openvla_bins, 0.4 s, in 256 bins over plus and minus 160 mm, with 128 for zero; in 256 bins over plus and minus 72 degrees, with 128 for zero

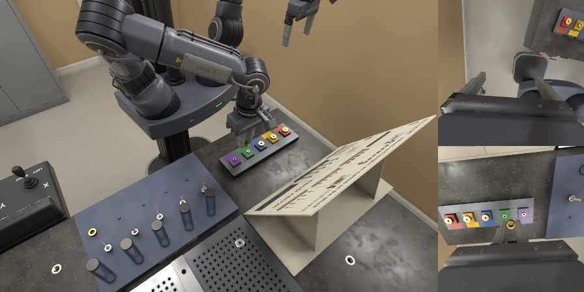R 77 -14 749, 0 64 77, -82 44 -37, 19. L 266 -376 870, 0 64 77, -74 52 -43, 110. Base. Camera 664, 0 -64 -77

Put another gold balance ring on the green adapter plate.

138 130 139 128 128 128 0 128 128 128 128 128 128 255 128 128 128
